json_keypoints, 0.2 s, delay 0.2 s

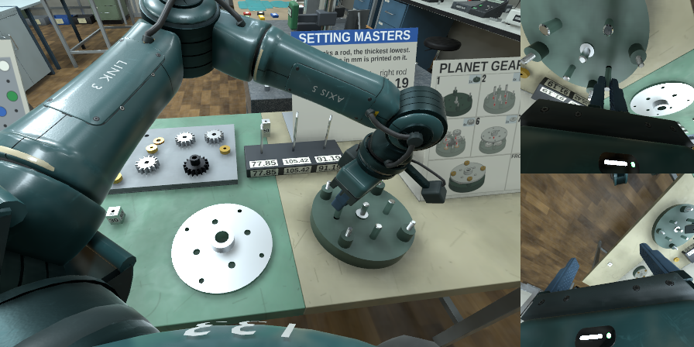R 382 -291 334, 0 0 -100, 0 100 0, 110. L 444 64 82, 9 24 -97, -93 35 0, 11. Base. Head 30 43. Camera 101 42 443, 63 37 -69, 51 -86 0
{"right": {"points": [382.2, -291.1, 454.4, 382.2, -356.1, 334.3, 382.2, -226.1, 334.4]}, "left": {"points": [433.1, 36.0, 197.8, 429.3, 69.6, 81.7, 457.8, 58.8, 81.6]}, "base": [0.0, 0.0, 0.000], "head": [0.532, 0.756]}

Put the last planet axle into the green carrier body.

{"right": {"points": [382.1, -291.2, 454.4, 382.1, -356.2, 334.3, 382.1, -226.2, 334.4]}, "left": {"points": [432.9, 35.8, 189.0, 434.1, 67.6, 72.8, 452.8, 60.5, 72.8]}, "base": [-0.1, 0.1, 0.000], "head": [0.531, 0.755]}
